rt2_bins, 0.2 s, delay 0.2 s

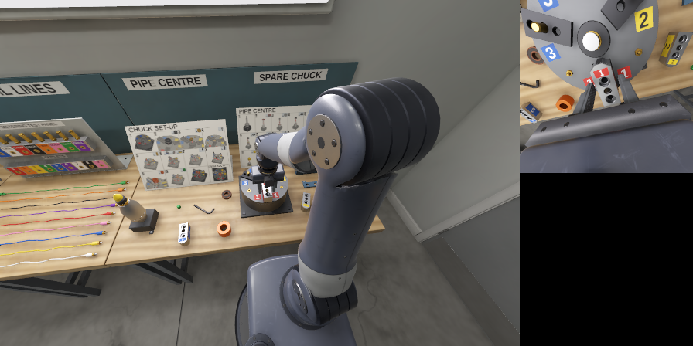R 401 85 135, -1 -1 -100, 3 -100 0, 44. Base. Head -5 50. Camera 18 147 699, 64 -6 -77, -9 -100 0

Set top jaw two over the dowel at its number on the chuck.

0 127 101 132 130 128 117 136 128 128 128 128 128
